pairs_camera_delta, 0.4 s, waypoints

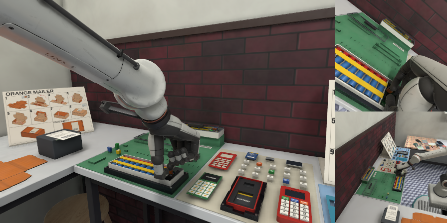R 5 174 575, 3 98 21, 53 -19 83, 1, tips 24 50 154, 26 81 152, 9 62 105, -14 57 94, -30 55 84. Base. Camera 309, -3 -98 -20

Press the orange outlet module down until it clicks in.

position x=-2 y=-14 z=-5 rotation rx=-1.8 ry=-0.1 rz=+0.7 grip=+3 thumb thumb_x=+0 thumb_y=+0 thumb_z=+0 index index_x=-3 index_y=+6 index_z=+10 middle middle_x=+0 middle_y=+0 middle_z=+0 ring ring_x=+0 ring_y=+0 ring_z=+0 little little_x=+0 little_y=+0 little_z=+0 | base forward=+0 left=+0 turn_left=+0.0
